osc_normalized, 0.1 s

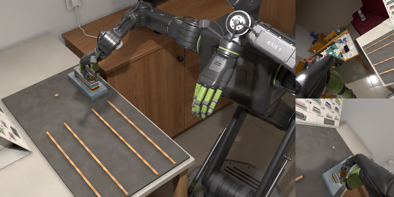R 300 -531 927, -1 -1 -100, 30 -95 1, 17, tips 15 31 124, 24 62 125, 6 63 125, -10 43 56, -22 42 51. L 365 91 1190, 0 0 -100, -100 0 0, 96, tips 15 12 123, 21 -106 124, 4 -106 125, -13 -107 122, -28 -104 102. Base. Camera 1082 577 1945, -53 -54 -65, -67 74 -6

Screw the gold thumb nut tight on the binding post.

[0.000, 0.000, 0.000, 0.000, 0.000, 0.000, 0.62, 0.000, -0.020, 0.000, 0.006, 0.013, 0.000, 0.000, 0.019, 0.000, 0.000, 0.000, 0.000, 0.000, 0.000, 0.000, 0.000, 0.000, 0.000, 0.000, 0.000, 0.000, -1.00, 0.000, 0.000, 0.000, 0.000, 0.000, 0.000, 0.000, 0.000, 0.000, 0.000, 0.000, 0.000, 0.000, 0.000, 0.000, 0.000, 0.000, 0.000]
